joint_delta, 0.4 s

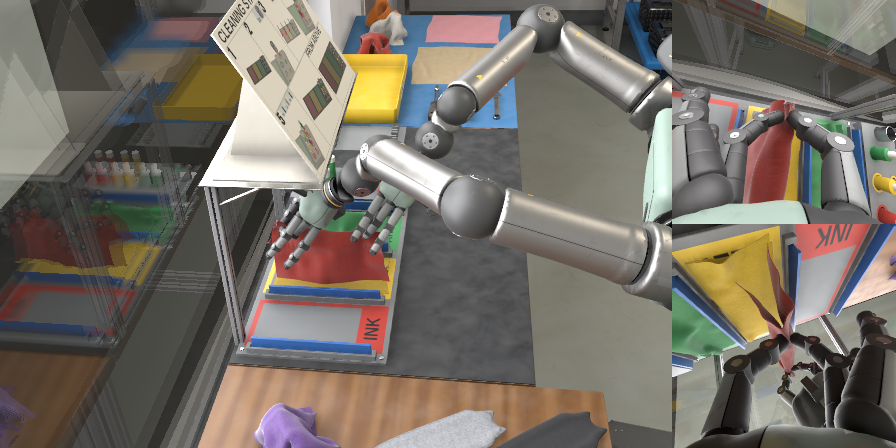R joints 119 20 -116 98 -44 -3 77, 659 25 152, 51 35 -79, -17 94 31, 0, tips 0 -3 143, 23 85 142, 0 14 147, -23 88 141. L joints 109 12 -116 68 -48 -15 -104, 831 64 162, 76 -4 -65, 19 -94 28, 1, tips 0 12 144, 23 -86 141, 0 -7 145, -23 -87 141. Torso joints 604. Base. Camera 257 1256 1097, 29 -76 -58, -95 -31 -7

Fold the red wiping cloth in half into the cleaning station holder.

R500510498503501501492500t500502499i500500500m500492497r500505496 L498492502493501498502499t500498499i500501500m500502499r500500499 B500500500
